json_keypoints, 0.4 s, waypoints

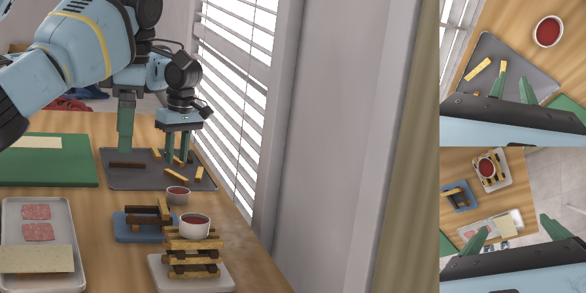R 434 -316 277, 0 0 -100, -1 -100 0, 110. L 592 217 75, 0 -1 -100, -90 -44 0, 30. Base. Camera 378 -1410 589, 18 94 -28, 98 -16 10
{"right": {"points": [434.7, -315.6, 397.3, 434.7, -250.7, 277.3, 433.5, -380.7, 277.4]}, "left": {"points": [592.3, 217.7, 194.7, 569.9, 206.1, 74.8, 614.5, 228.1, 74.6]}, "base": [0.0, 0.0, 0.000]}

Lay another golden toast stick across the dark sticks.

{"right": {"points": [434.6, -315.5, 397.7, 434.7, -250.7, 277.6, 433.5, -380.7, 277.8]}, "left": {"points": [600.8, 254.8, 172.5, 578.8, 242.8, 52.6, 622.4, 266.7, 52.5]}, "base": [-0.1, 0.0, 0.000]}
